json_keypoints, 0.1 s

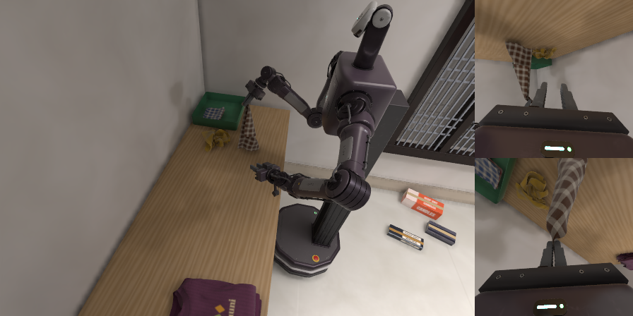R 535 -181 392, 52 23 -82, -71 65 -27, 3. L 404 185 284, 66 -64 -39, 73 66 15, 27. Base. Camera 332 998 1145, 14 -70 -70, -98 -22 2
{"right": {"points": [471.9, -208.9, 490.2, 542.9, -189.0, 394.8, 526.3, -173.7, 388.5]}, "left": {"points": [325.2, 261.7, 331.0, 421.7, 200.3, 287.6, 387.2, 169.2, 280.6]}, "base": [0.0, 0.0, 0.000]}

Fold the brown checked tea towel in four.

{"right": {"points": [498.8, -218.9, 508.0, 567.9, -194.0, 412.6, 553.0, -181.8, 407.1]}, "left": {"points": [334.3, 261.8, 328.5, 428.0, 195.1, 287.1, 392.2, 165.3, 280.8]}, "base": [0.1, -0.2, 0.000]}
